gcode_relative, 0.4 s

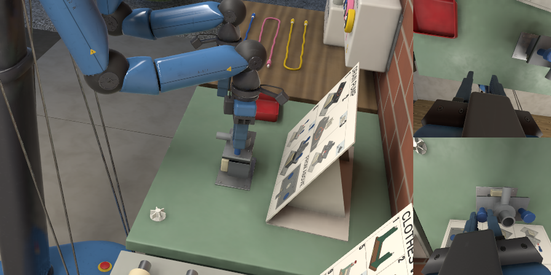R 496 -18 971, 0 0 -100, -21 98 0, 25. L 419 218 983, 0 0 -100, 0 -100 0, 40. Base. Camera 580 -1199 1717, -12 84 -53, 98 19 8

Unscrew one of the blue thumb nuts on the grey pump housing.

T1 G91 G1 X-0.2 Y-0.7 Z-0.5 A0.1 B-0.1 C-43.8 S39.7
